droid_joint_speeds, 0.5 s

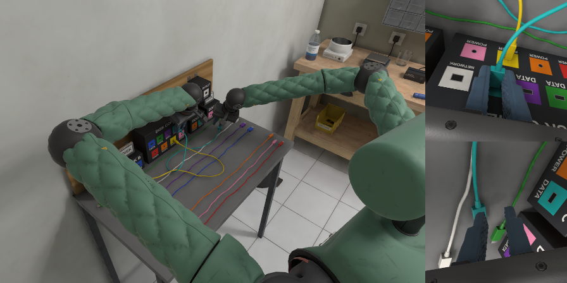R joints 99 39 -111 97 -110 54 -78, 915 -154 42, 47 11 -88, 48 80 35, 22. L joints 105 26 -111 93 -99 73 -90, 890 56 104, 32 12 -94, -36 93 0, 16. Torso joints 586. Camera -11 442 875, 64 -40 -65, -50 -86 3

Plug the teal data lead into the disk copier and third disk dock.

[0.12, -0.25, -0.12, -0.21, 0.29, 0.47, -0.26, 0.77, 0.00, 0.00, 0.00, 0.00, 0.00, 0.00, 0.00, 1.00, 0.001]
